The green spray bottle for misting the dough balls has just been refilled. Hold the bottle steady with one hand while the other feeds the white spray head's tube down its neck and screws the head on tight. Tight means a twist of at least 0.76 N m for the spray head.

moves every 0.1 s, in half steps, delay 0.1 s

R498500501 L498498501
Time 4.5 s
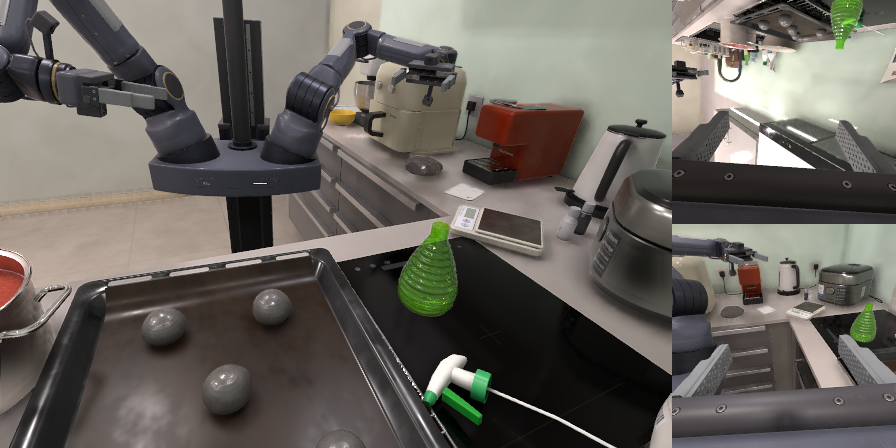C528 R424525411596514523524496403110e354465454 L549519468453517413588501453110e519498570

Le497482493
Le491454476
Le488438463
Le489434458
Le491436453
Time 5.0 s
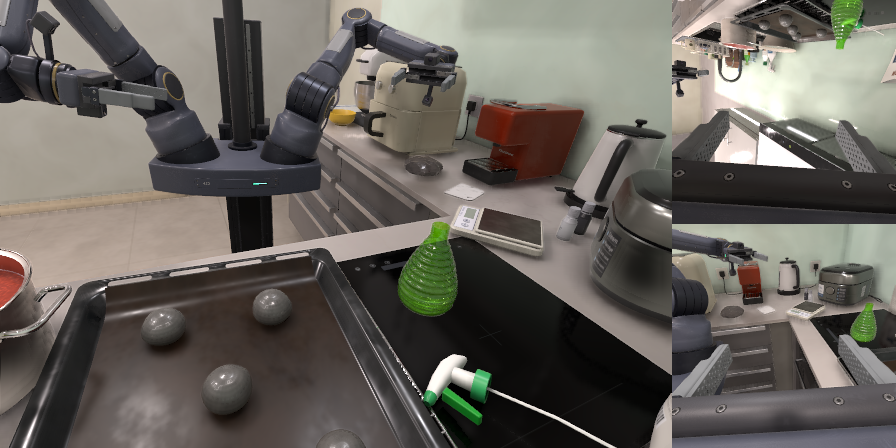C528 R424526411596514523524496403110e354465454 L549519468453517413588501453110e517490566

Le491438448
Le493442444
L497500497500500500460e495446443
L489502480501496502460e492460455
L477504459504492502460
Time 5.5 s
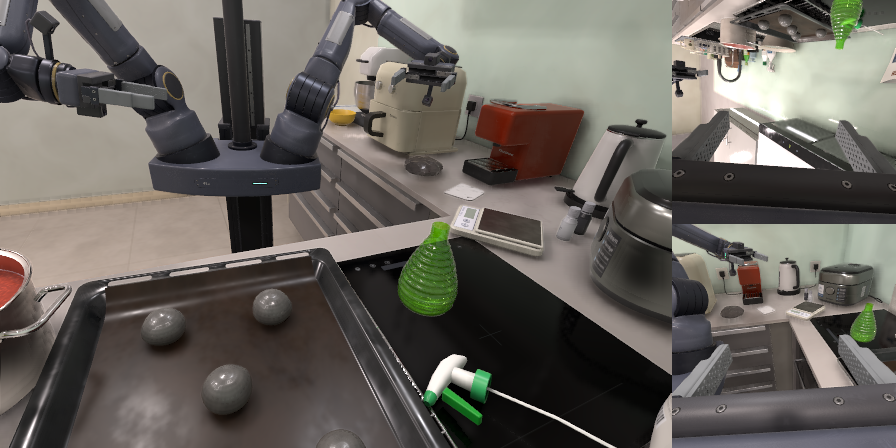C528 R424525411596514523524496403110e354465454 L549519467453517413588501453110e515474552

L466504435507486502460
L458506416507482502460
L455508406508480504461
L455508403508480504500
L456510401508480504500
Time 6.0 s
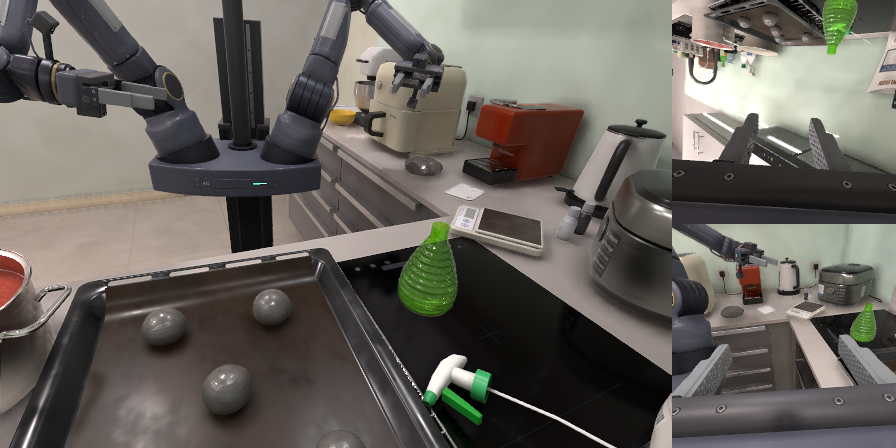C528 R424525411596514523524496403110e354465454 L539521446466522409594507467044e510466543

L461512403508478504500
L462514402508478504500
L462514402509478505500
L466514404509478505500
L469516404510478502500
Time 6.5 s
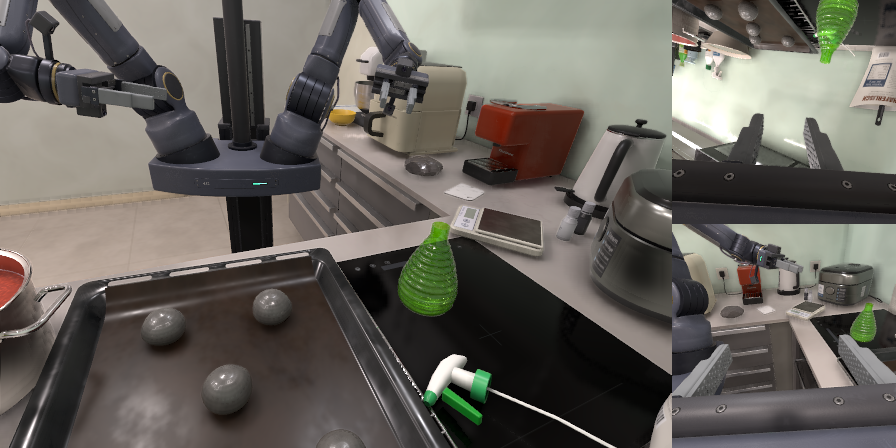C528 R424525411596514523524496403110e354465454 L529525419483529406598513486041e513463534

L473518406510478502500
L476518409508478504500
L478520410508476504500
L482520407508476504500
L483524406511476504500e452488377
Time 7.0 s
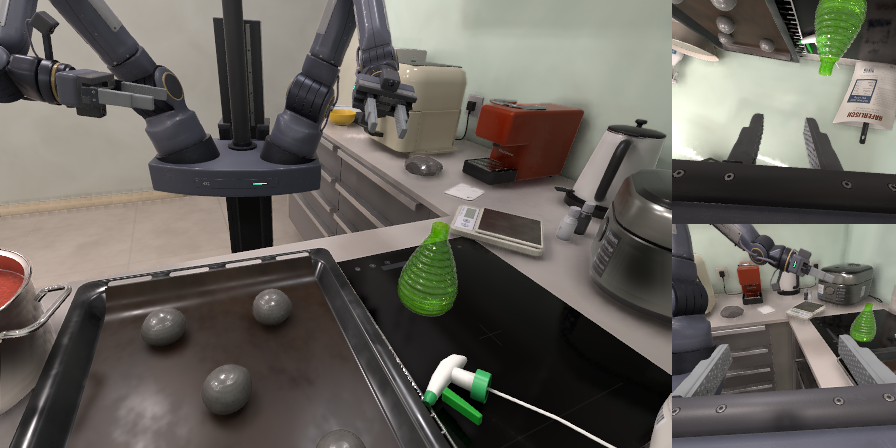C528 R424526411596514523524496403110e354465454 L522531393502538407598517508041e513456508

L488528402511476504500e420492366
L492526401508474504500e394504365
L495528399509472505500e376520366
L499530400509474505500e378538377
L504532399511474504500e391554385
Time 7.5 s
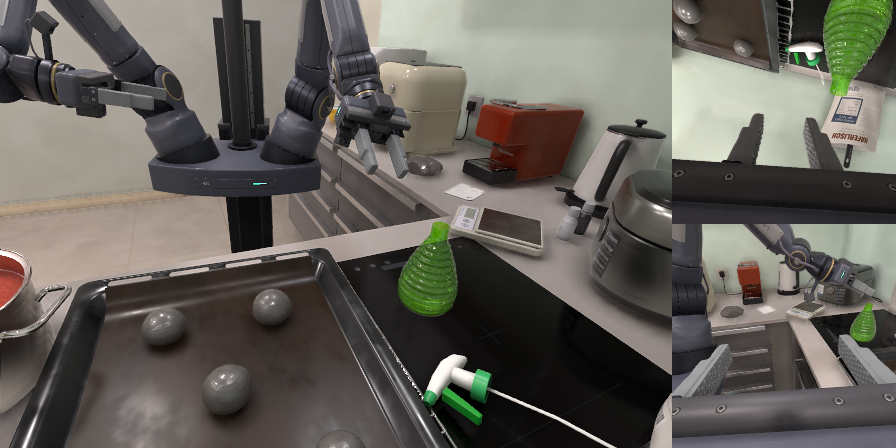C528 R424525411596514523524496403110e354465454 L520540366521548415592519533041e492457473

L510534404511472504500
L514536406509472505500
L517542407509472505500
L523544407511472504500e503580415
R501498502 L528546411511472504500e534582421
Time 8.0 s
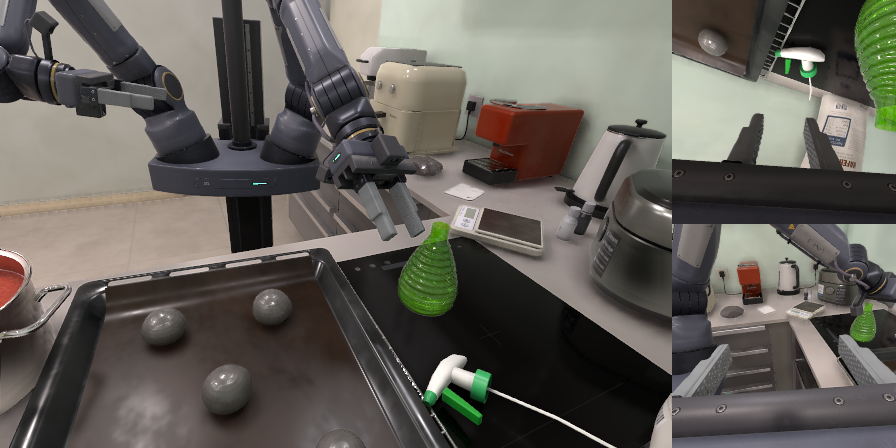C528 R424526411596514523524496403110e354465454 L523551343537557427582518555041e474474446

L537546416510472502500e555588425
L541556433509474505500e563594431
L550568457509474505500e564596446
L549566478508476504500e557590456
L538552493505482503500e543568473
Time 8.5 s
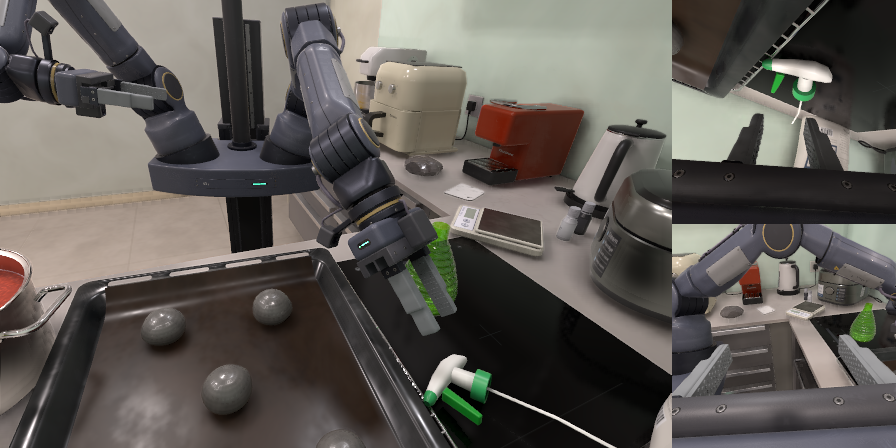C528 R424525411596514523524496403110e354465454 L534570323551567447563513577041e488498427

L523530500503490503500e524542486
L510508502500496500500e511518494
Le503506497
hold
hold
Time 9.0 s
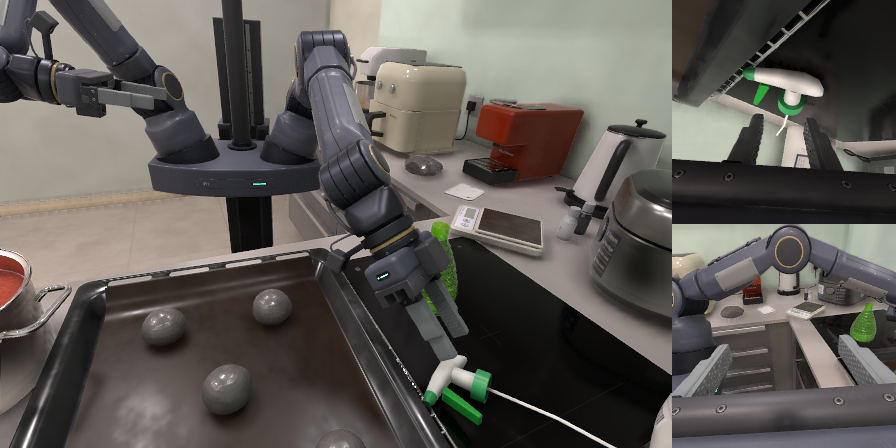C528 R424525411596514523524496403110e354465454 L538575323554569452557512581041e494507423

hold
hold
L500496503
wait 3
L511508501
L523522500
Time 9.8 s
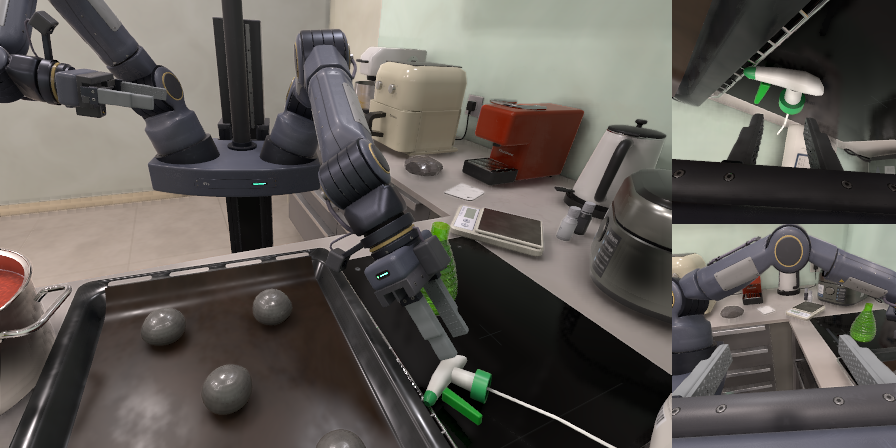C528 R424525411596514523524496403110e354465454 L538575322554569452557512581041e494506423

L533536494
L536538484
L533536481
L526530484
L517518489
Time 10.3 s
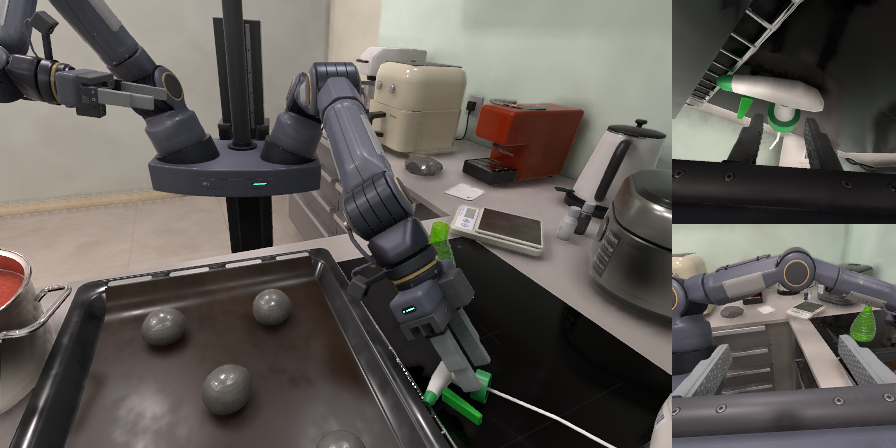C528 R424525411596514523524496403110e354465454 L547584319554569452557512581041e499519421

L509510492
L506504498
hold
hold
hold
hold
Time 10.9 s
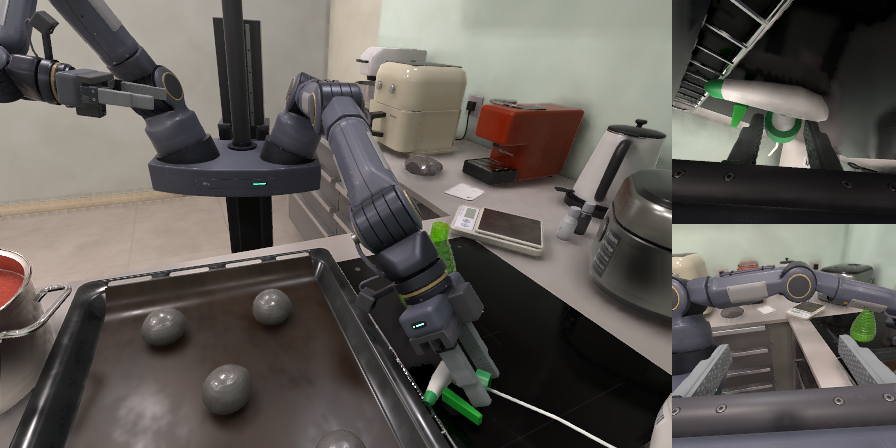C528 R424525411596514523524496403110e354465454 L549587317554569452557512581041e502527420

L498498504
hold
L499498506
hold
hold
hold
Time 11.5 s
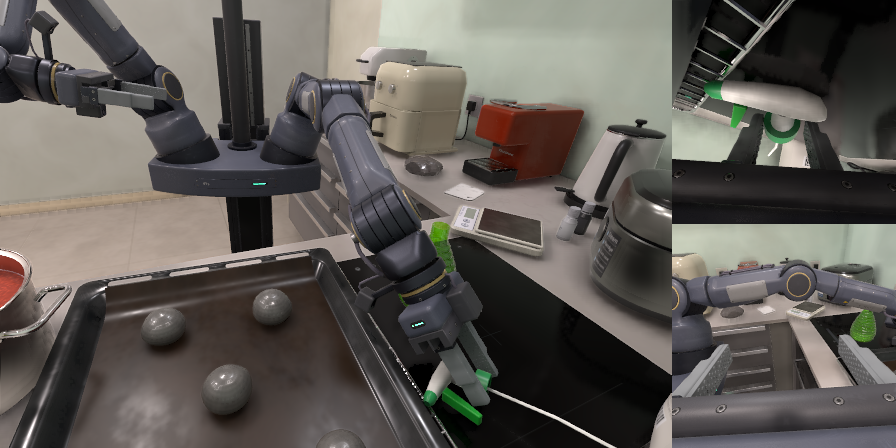C528 R424525411596514523524496403110e354465454 L549587317554569452557512581041e501526420

L500498503500500500493
hold
hold
L500498503500500500493
hold
L501498504500500500493
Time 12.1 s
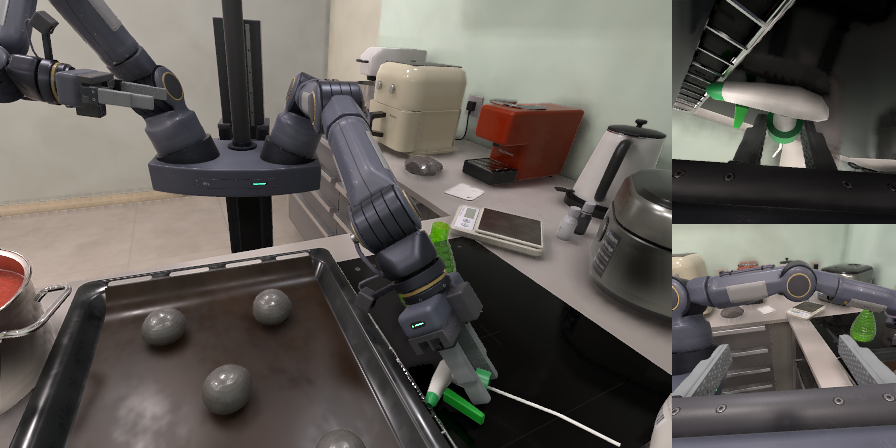C528 R424525411596514523524496403110e354465454 L549587317554569452557512581034e501526420

L501488504500500500493
L498472504
L495446504498498504500
L490422503499494508500
L486412511498490514500e514460511
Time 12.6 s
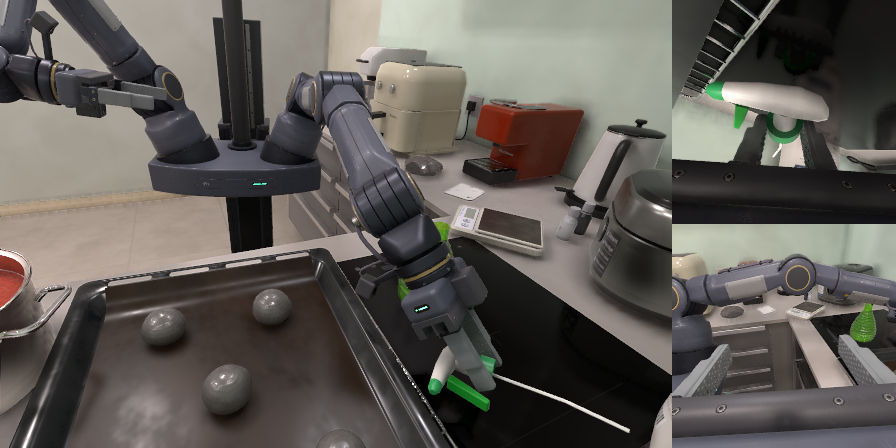C528 R424525411596514523524496403110e354465454 L548579317553570452556514582033e502522421

L483422527498486522500e519438521
R507504499501502504500 L483436542495484529500e520418528
R520514489503504510500 L479446548495482532500e522424534
R535526477508506519500 L481452549495480532500e529434536
R549538465511508527500 L483454552495478532500
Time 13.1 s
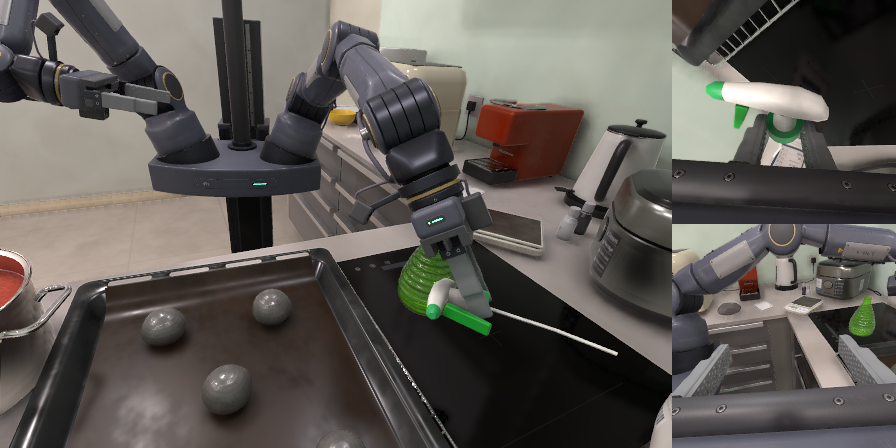C528 R427528409596519522522499402110e354465454 L543561326542580456538528588033e506504427

R558546461512512531500 L485456551497480531500
R563552457512514534500 L485454551496480534500e535456541
R566552457509518534500 L487456551496480534500e544464544
R567552456506520533500 L492458550496480534500e544470544
R572552455505522532500 L491458549496480534500e542472546
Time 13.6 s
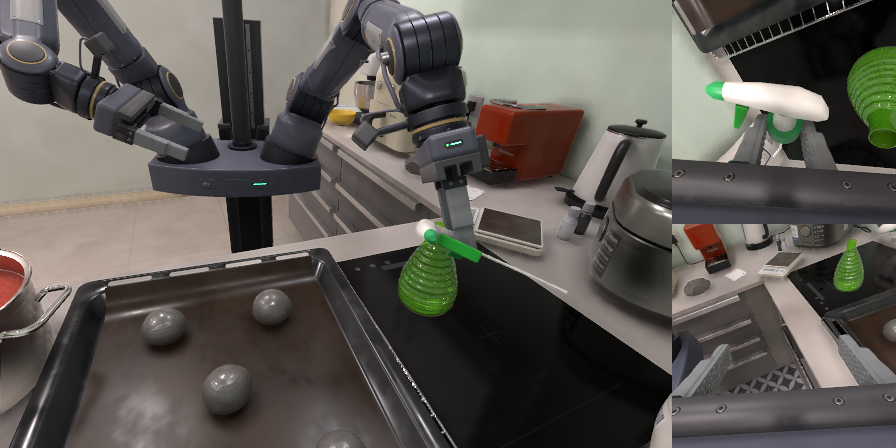C528 R443541397589544513508514401110e363466446 L539549339525588459511540591033e515489439

R572550455503524529500 L492460548495480532500e541476544
R574548455499528527500 L494462546495480532500e539480545
R579546454495530522500 L496462547495482532500e542488546
R584544455491532520500 L496462547496480534500e546492548
R588540460488532517500 L499464547496480534500e546496548
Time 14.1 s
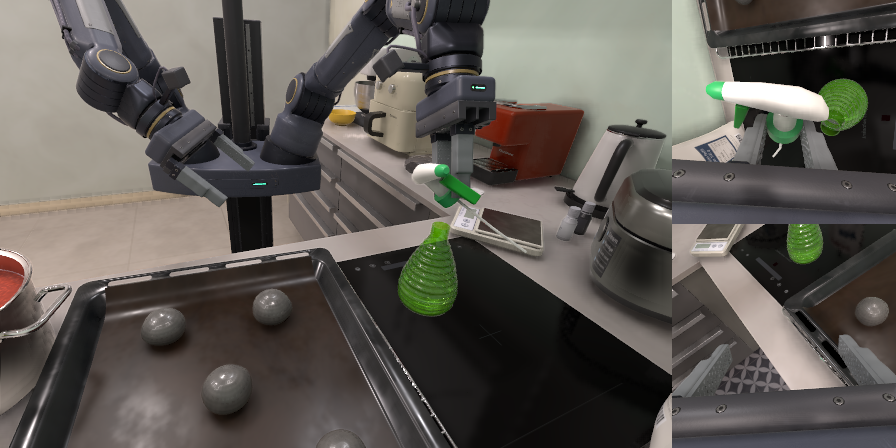C528 R462553386578563496484514402110e379468438 L538540350507590458484543589033e526481453

R589534464486534511500 L501466546497482531500e543498547
R591528470484534505500 L501466546497480531500e542502549
R596522476483534501500 L501464546495480532500e541504551
R596516485482532494500 L504468546495480532500e540506553
R594514496480530488500 L507468543495480532500e539508551
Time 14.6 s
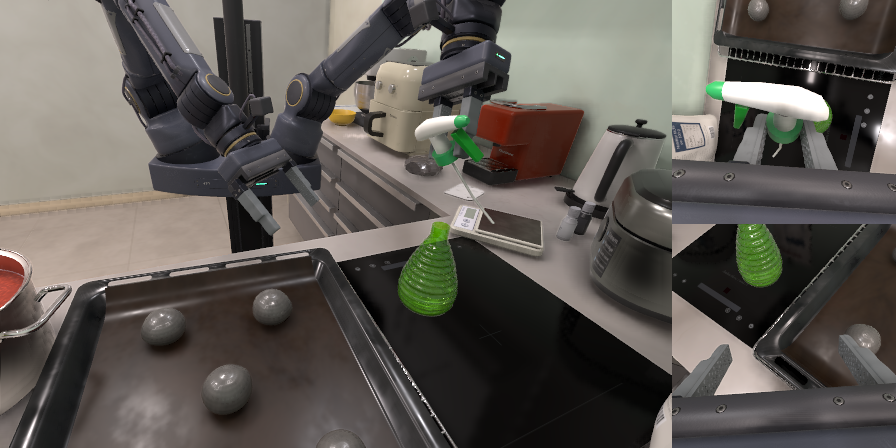C528 R490563376565566463452499412110e402472435 L538530363486587453453536580033e538480467

R589508502479530484500e521574437 L507468543495480532500e537512552
R587498509478526479500 L508470542495482532500e536516551
R584494522480522475500 L512472544495482532500e536520551
R581496527480520472500 L517474543495480532500e534522552
R576496534482516471500 L517474543496480534500e534528552
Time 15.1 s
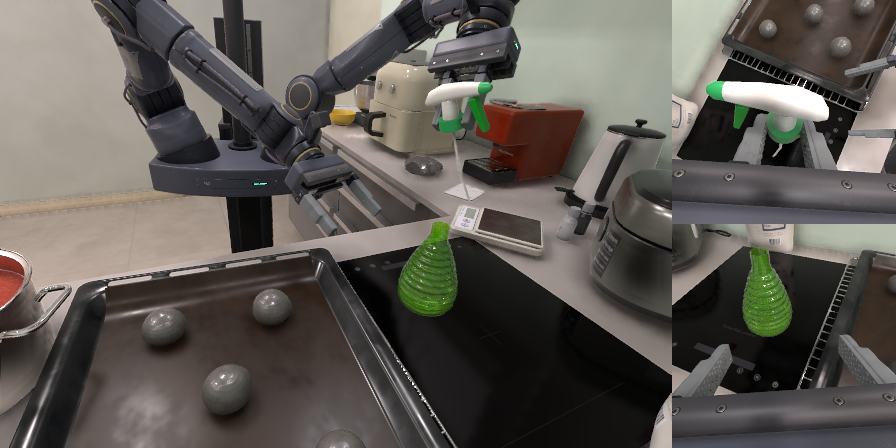C528 R512565378563549439433495426110e412490423 L541523373472579446432524569033e548483483

R563510521486516476500 L515474541495482532500e534532552
R552536494490520485500 L518476542495482532500e534538552
R537550475495520494500 L519480536495482529500e531540545
R523548471499516498500 L515484529498486522500e525538534
R510532477500510500500 L507488518498492514500e517526517
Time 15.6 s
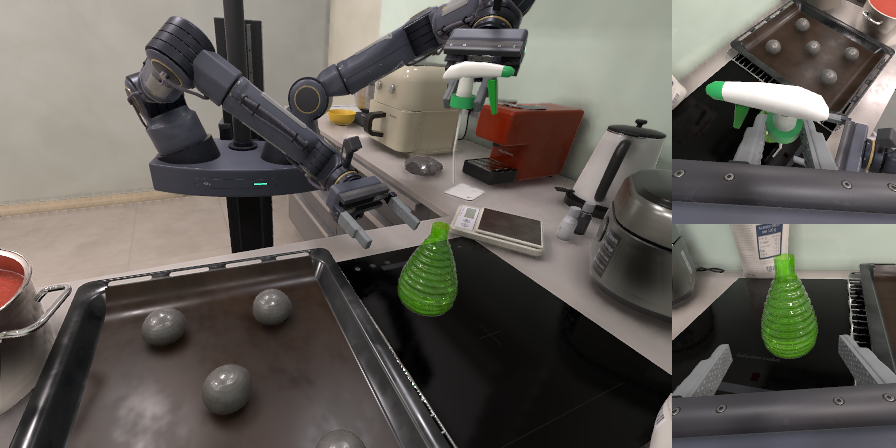C528 R529572378556531423419500441110e431508423 L547517385461565436415502553033e556491497

R502514490 L501494507
hold
R497498503 L497498503
hold
R502498496
R509504485
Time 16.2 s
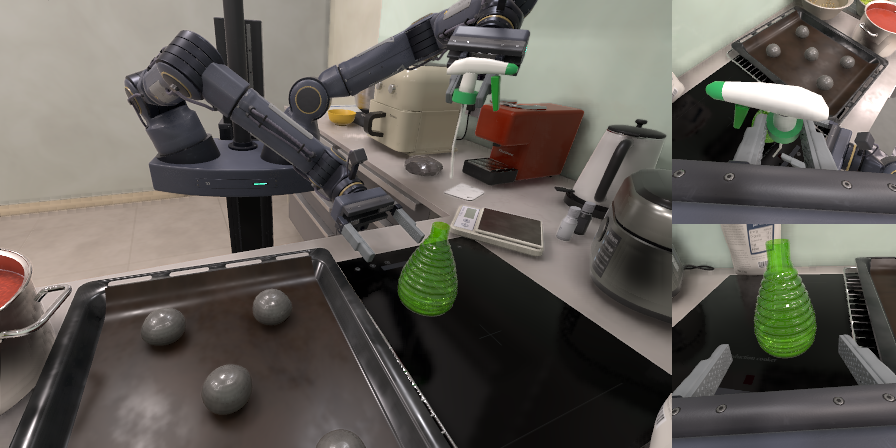C528 R530576376554531422418500443110e434513423 L548516386459564435414498552033e558494500

R519512472
R529518459
R532520451
R532520451
R529516456
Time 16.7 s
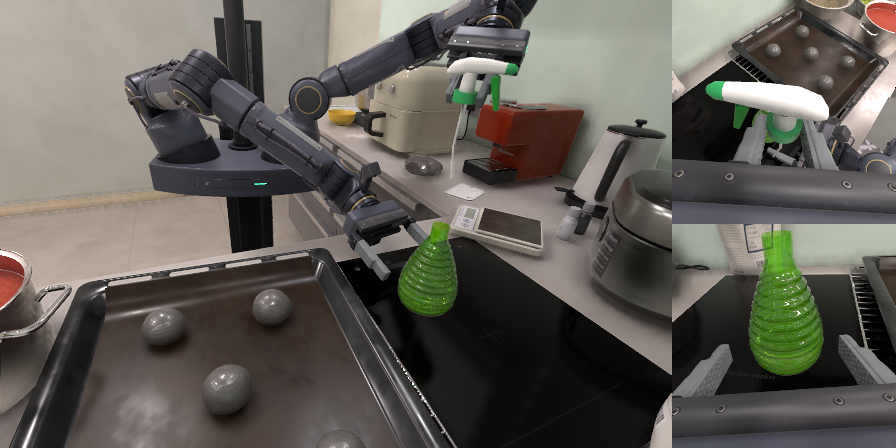C528 R537580367554531422418500443110e439521425 L548516386459564435414498552033e558494500

R522512464
R516508475
R512504483
R505502491
hold
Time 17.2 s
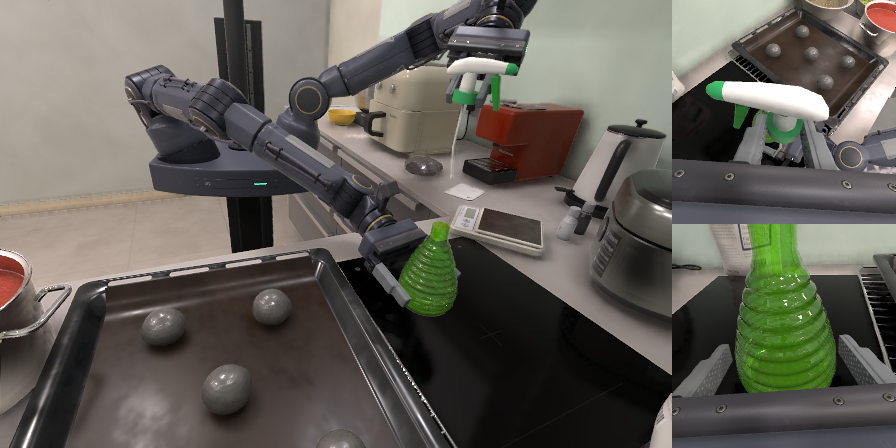C528 R543584358554531422418500443110e444533428 L548516386459564435414498552033e558494500

hold
hold
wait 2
R495496504
hold
hold
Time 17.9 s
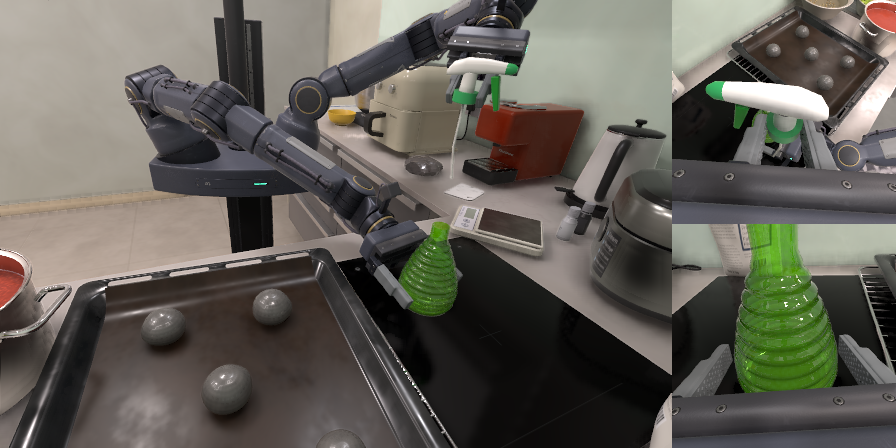C528 R543584357554531422418500443110e444533428 L548516386459564435414498552033e558494500

hold
R497498503500500500493
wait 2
R498498501500500500493
R498498501500500500493
R497498503500500500493
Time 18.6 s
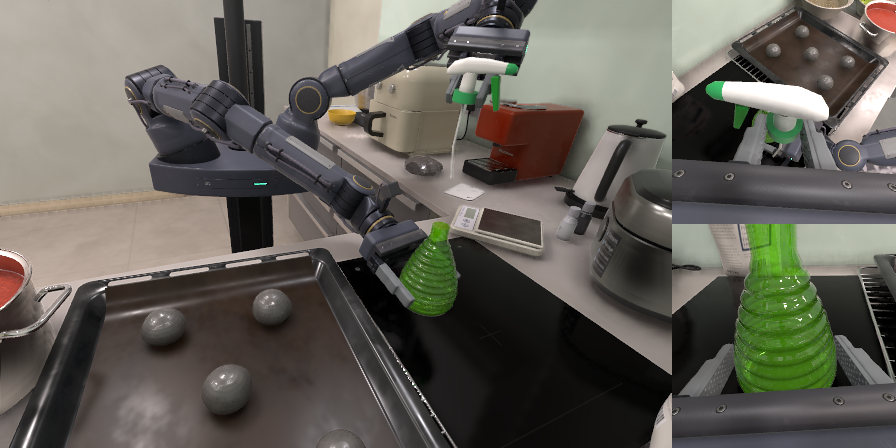C528 R543584357554531422418500443101e444533428 L548516386459564435414498552033e558494500

R497496503500500500493
R497496503499500498493
R497496503499500498493
hold
hold
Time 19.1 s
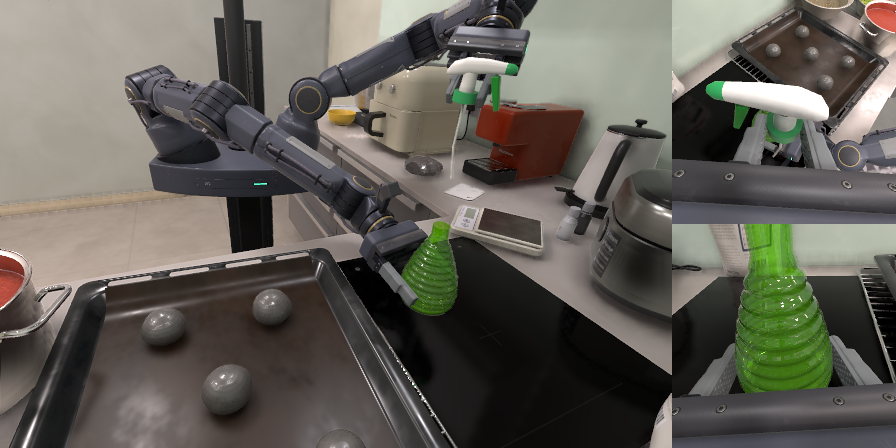C528 R543584357554531422418500443087e444533428 L548516386459564435414498552033e558494500

R497490505
R496484511500496500500 L496498501
R496480527500490500500 L490500498497500500500
R494482543500484500500 L482504491e509518492
R492490560500480500500 L473508486497502500500e515528483
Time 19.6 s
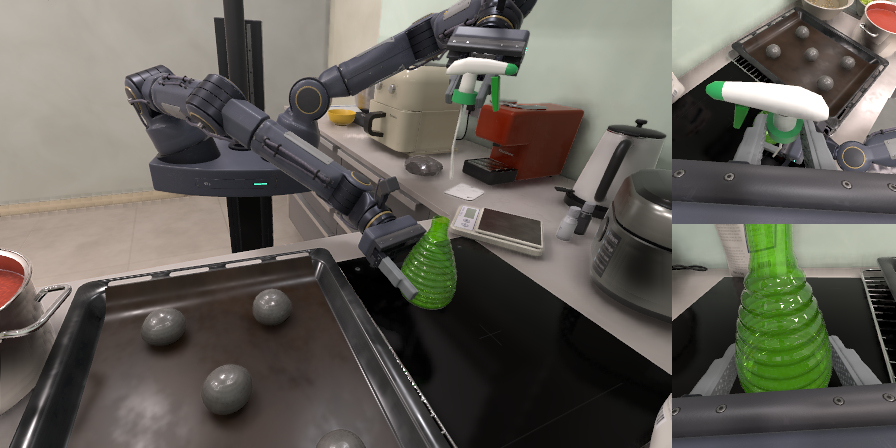C528 R543581360557531424420500440086e442529427 L548516385459563434414499552033e558494500

R492498566500478500500 L464510478494504499500e515532477
R493508549500484500500 L459512474493504498500e514532476
R495512529500490500500 L459512474e510524477
R498512514 L468510480496502498500
R498508507 L477506488
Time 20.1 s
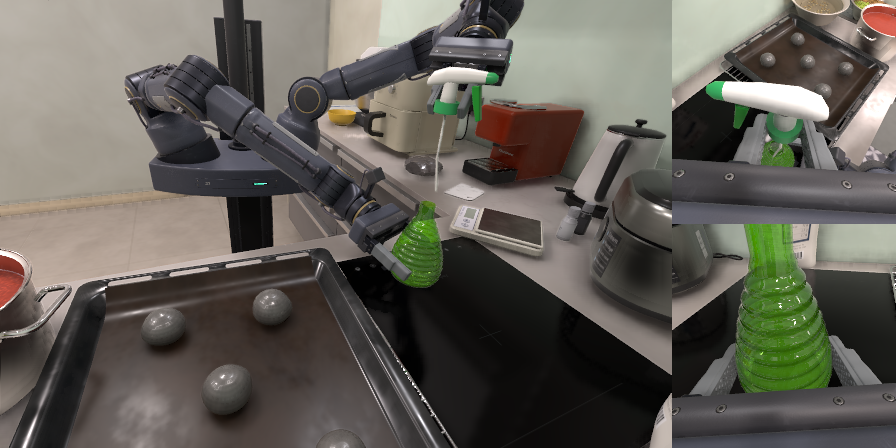C528 R542582373568531433430500429087e436522422 L539519379458561433416501554033e561501495

R498502501 L487502497
hold
hold
hold
hold
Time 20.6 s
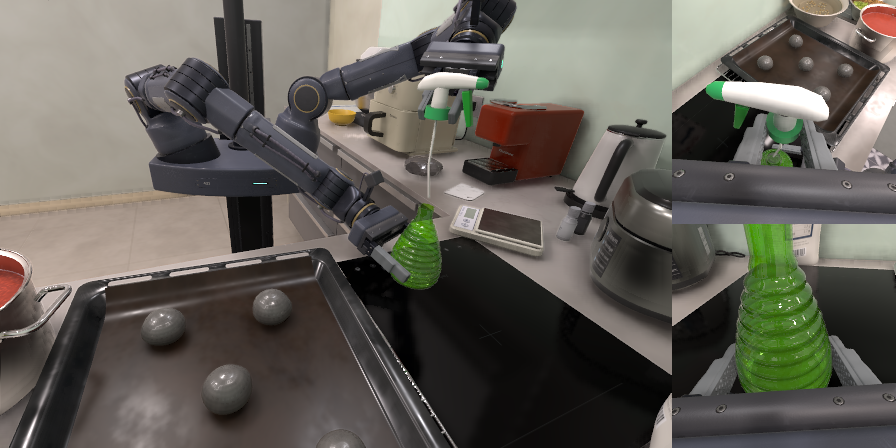C528 R542583373568531434430500428086e436523422 L536521377458561432416502554033e561501494

hold
L497498500
hold
L496498501
hold
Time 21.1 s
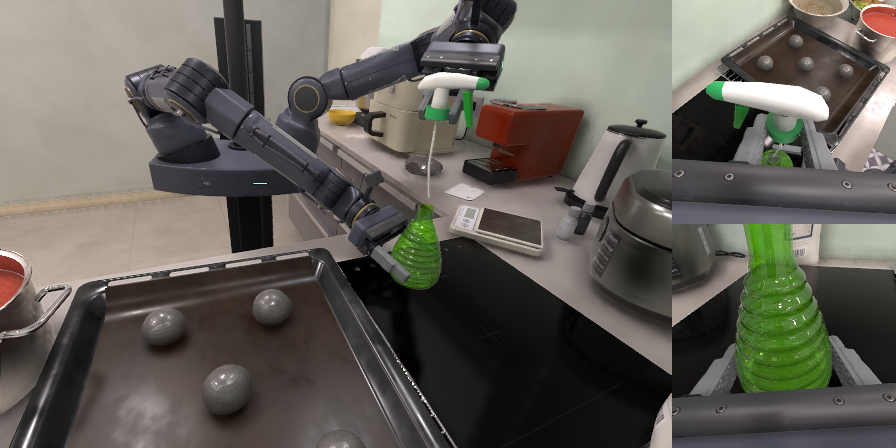C528 R542583373568531434430500428087e436523422 L536521377458561432416502554033e561501493

hold
hold
L498506501
L500518503
L501534502
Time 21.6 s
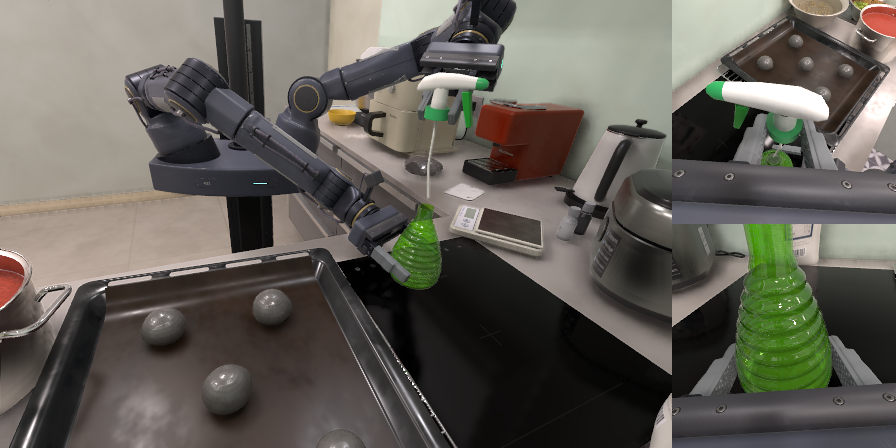C528 R542583373568531434430500428087e436523422 L536521377458561432416502554033e562502494

L503546500
L504558499
L506564498
L505564496
L503562497
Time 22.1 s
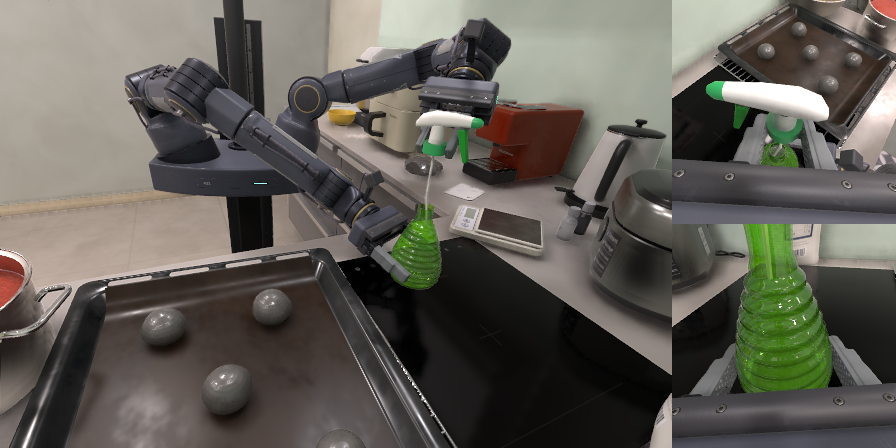C528 R542583373568531434430500428087e436523422 L538535376458560432416502554033e564508494

L500548500
L498530501
L498514501
hold
hold
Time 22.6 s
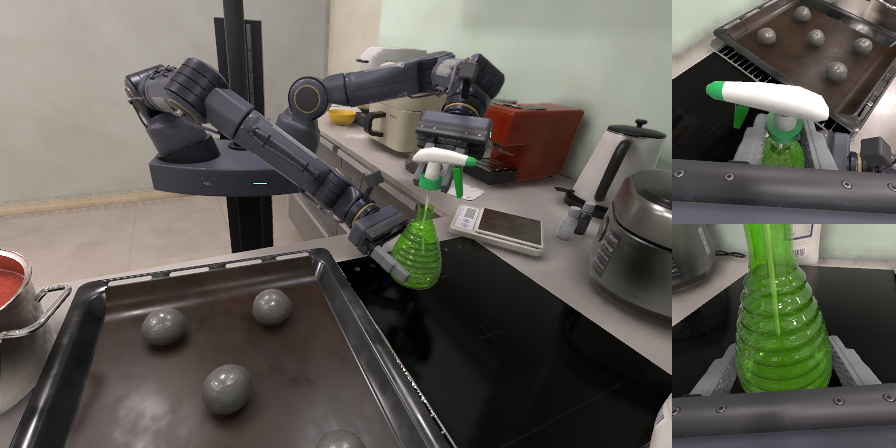C528 R542583373568531434430500428087e436523422 L538546376458560432416502554033e566514494

hold
L497516503
L497534503497500500500
L498536501
L498526501
L497516503
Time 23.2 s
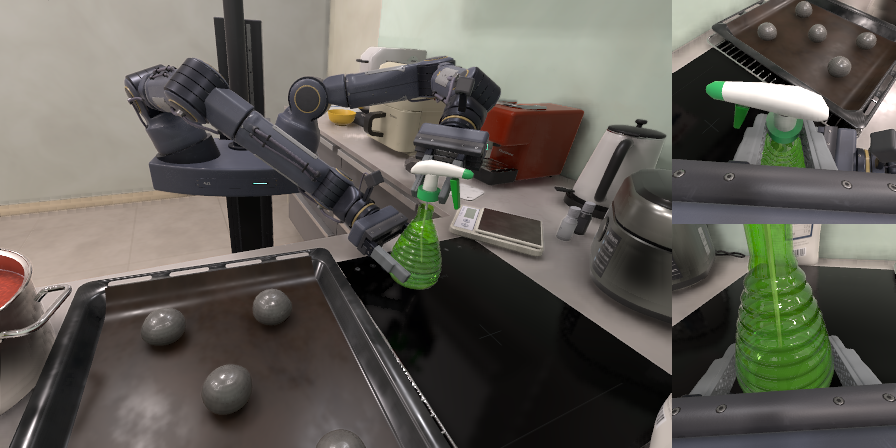C528 R542583373568531434430500428087e436523422 L539552376458560432416503554033e567517494

L497510503
L498508501
L498506501
hold
L497500503
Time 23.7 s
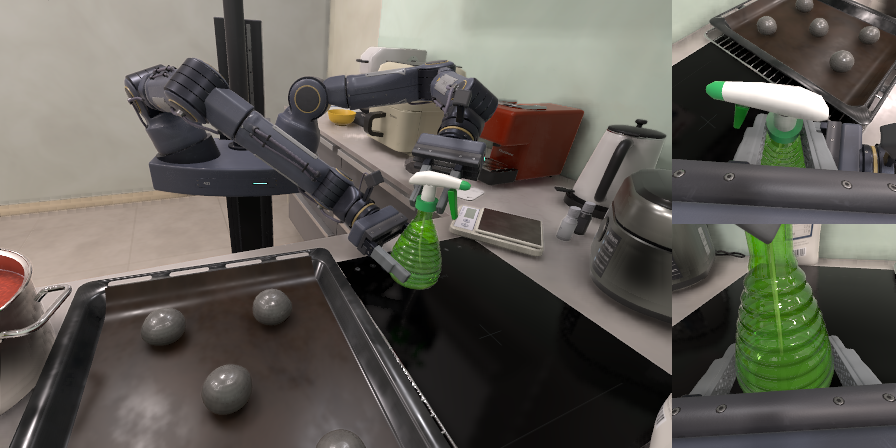C528 R542583373568531434430500428087e436523422 L539556376458560432416503554033e567519494

hold
hold
R497500503500500500495 L497502503500500500505
L497506503500504500500
L497506503500516500500
L498500501500530500500
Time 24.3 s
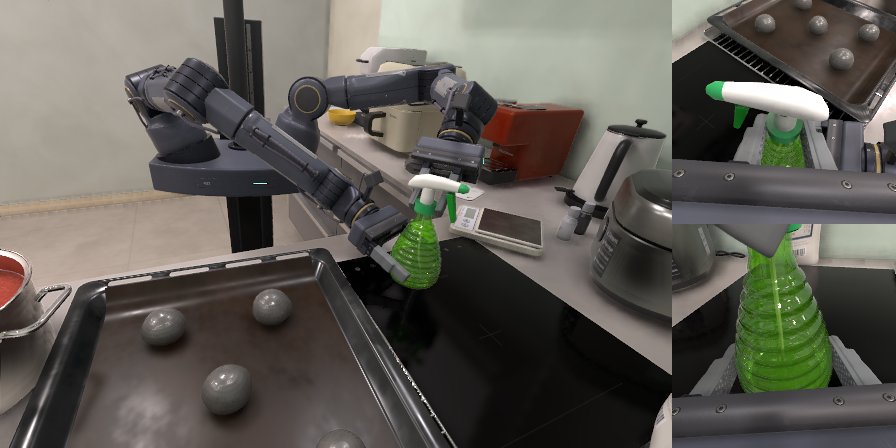C528 R542583373568531434430500428087e436523422 L538557376456560433417503556034e567520494

L497500503500538500500
R498498501500498500505 L497500503500538500500
L497500503500538500500
R497498500499500498505 L497500503500538500500
L497500503499538498500
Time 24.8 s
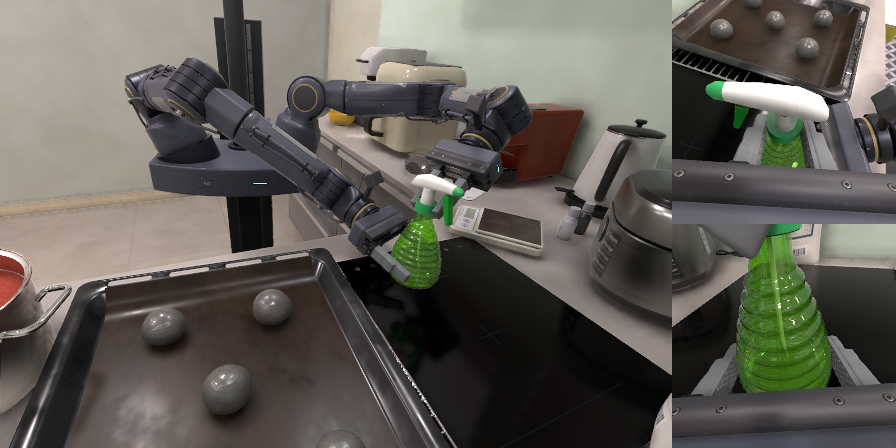C528 R542584373568531434431500428085e436523422 L538557376436560452441502581034e567529483

R497498500500500500505 L497498503500538500500
L497498503500538500500
L497498503499538498500
L497498503499538498500
R498498501498500501505 L497498503500534500500
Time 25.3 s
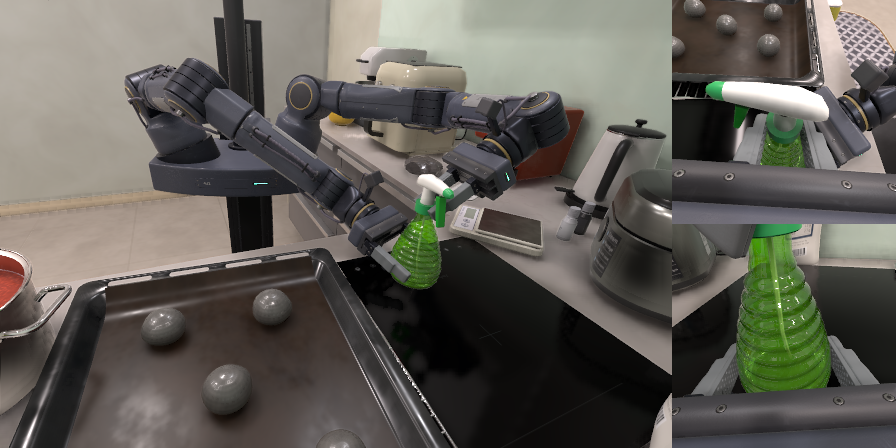C528 R542584373568531434430500428084e436523422 L538557376423560477473502596034e561531466

L497498503500520500500
R497498503
hold
hold
hold
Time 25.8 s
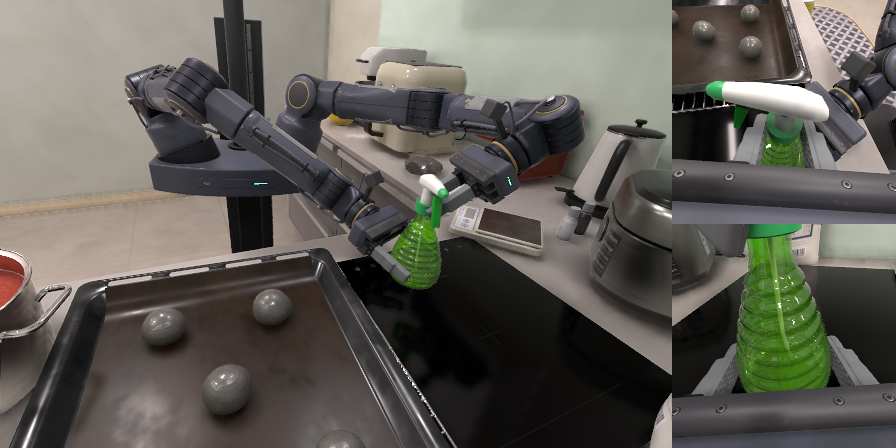C528 R542583373568531434430500428084e436523422 L538557376421560487486503599034e555531456

hold
hold
hold
hold
hold
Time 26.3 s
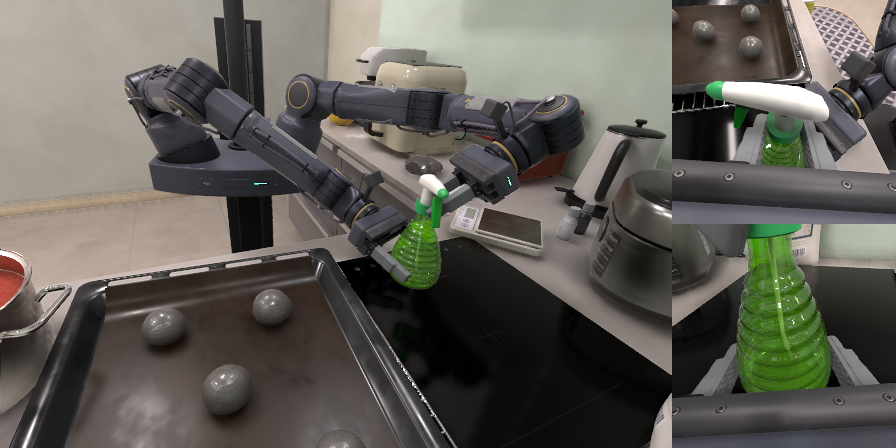C528 R542584373568531434430500428084e436523422 L538557376421560487485502599034e555531456

hold
hold
hold
hold
L497498503500502500510
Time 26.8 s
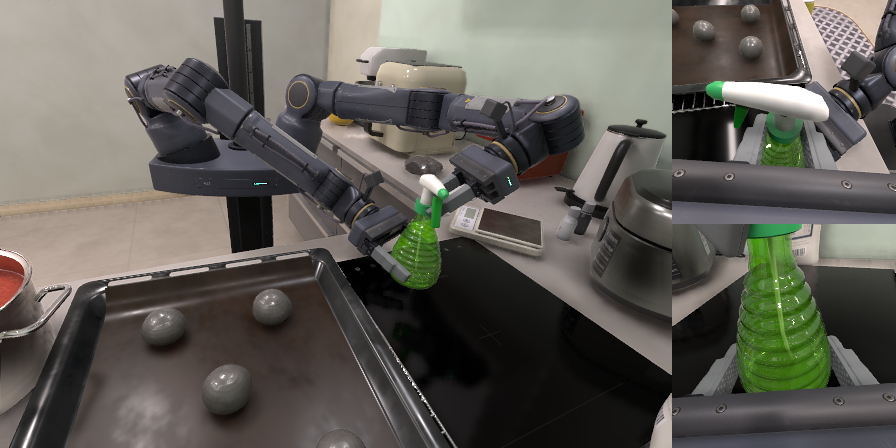C528 R542583373568531434430500428084e436523422 L538557376421560487485502599034e555531456

L497498503500502500507
hold
hold
hold
hold
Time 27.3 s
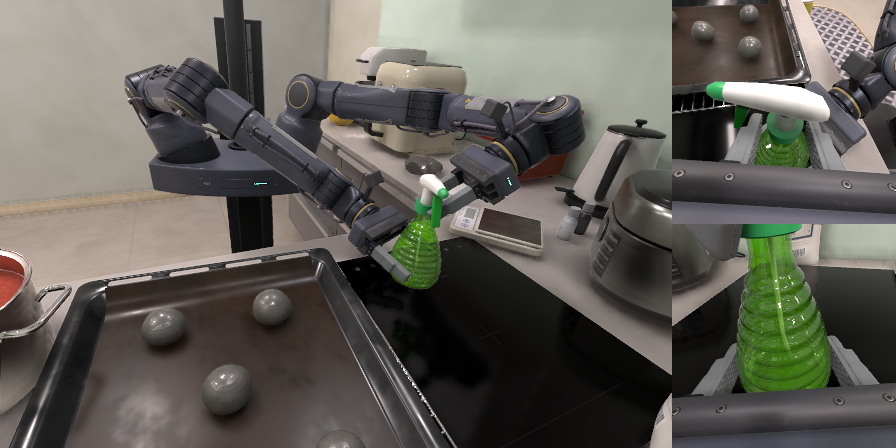C528 R542583373568531434430500428084e436523422 L538557376421560488486502599044e555531456

L500496503499498498500
L511488504500496497500
L523476507503494497500
L531468506506488495500
L532466508511482491500
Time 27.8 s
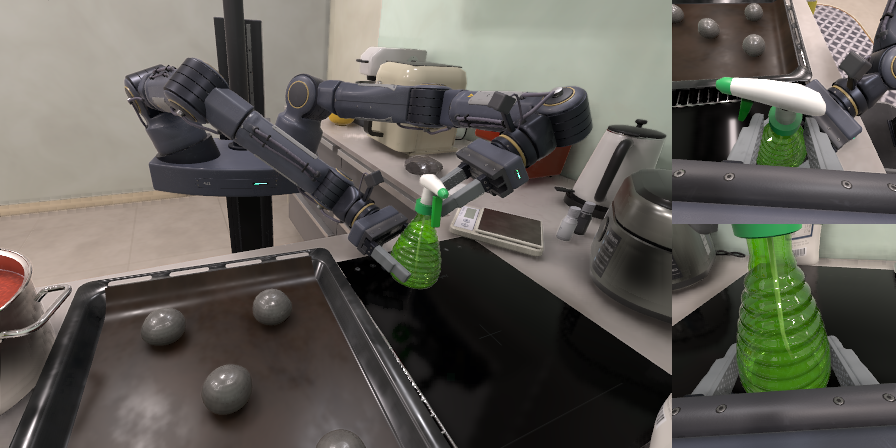C528 R542583373568531434430500428084e436523422 L541555377422561486484502599041e555529456

L523470507514476489500
L511472504516472487500
L505474503517470486500
L504476502518470488500
L505476503517470489500
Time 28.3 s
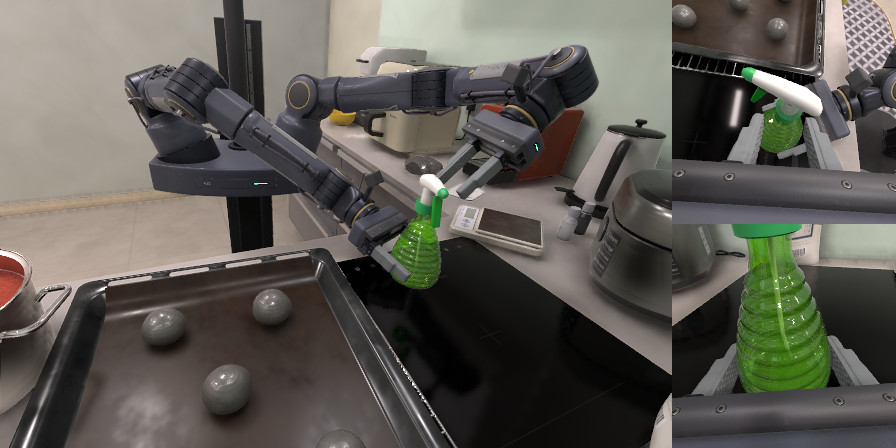C528 R542583373568531434430500428084e436523422 L547547377434572477459491591041e557520462

L504476505516470487500
L504476505517470486500
L505476503517470486500e494472505
L505474503517470486500e490470503
L504476505517470486500
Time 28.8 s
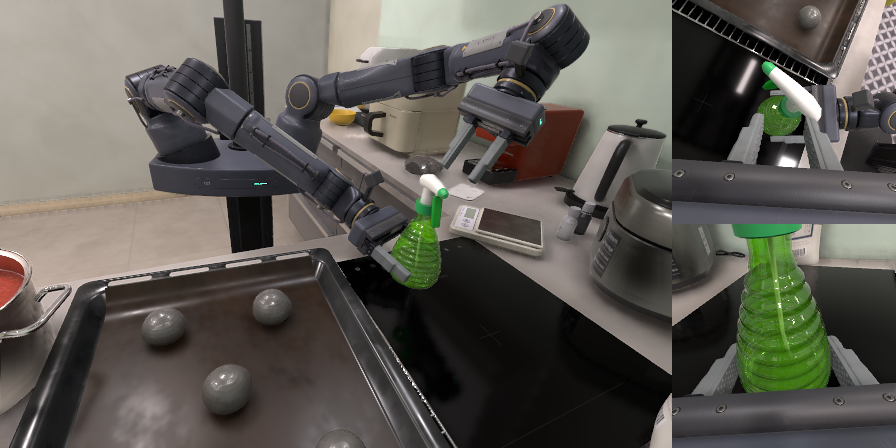C528 R542583373568531434430500428084e436523422 L549541378449582474436484575041e557511467

L495482504517470486500
L488490502517470486500
L483496498517470486500
L479500496517470486500
L476500496517470486500
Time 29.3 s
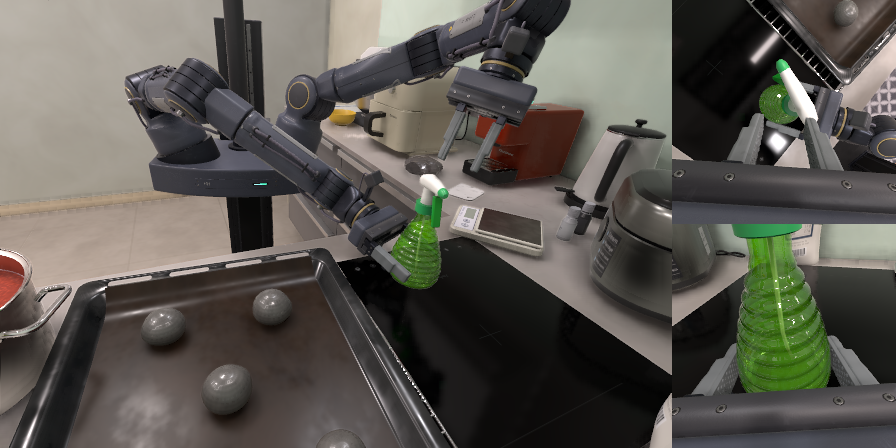C528 R542583373568531434430500428084e436523422 L548538378467591476416483551041e553501467

L478500498518470488500
L476500499518470488500
L477500500516472487500
L482500499512476490500
L484500500511482491500
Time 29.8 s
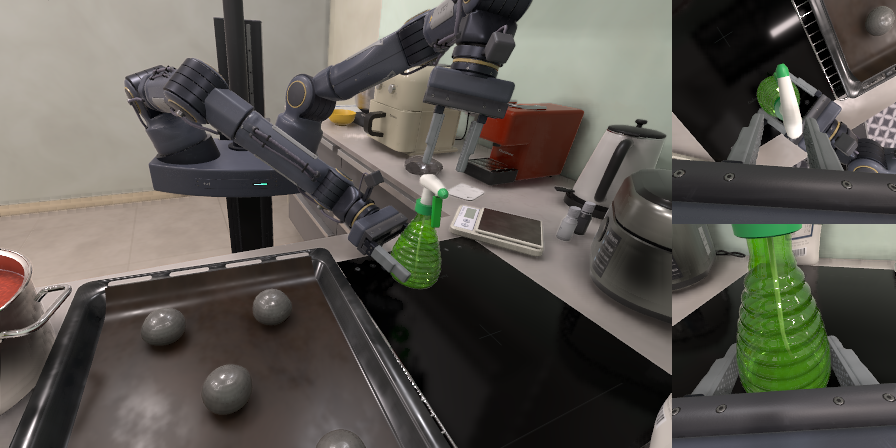C528 R542583373568531434430500428084e436523422 L542539377485598485403489520041e547495463

L484500500511484491500e466470481
L486502501511484491500e445444483
L488506502509482492500e431438481
L491508502509482492500e426448478
L495516504511482491500e429462472
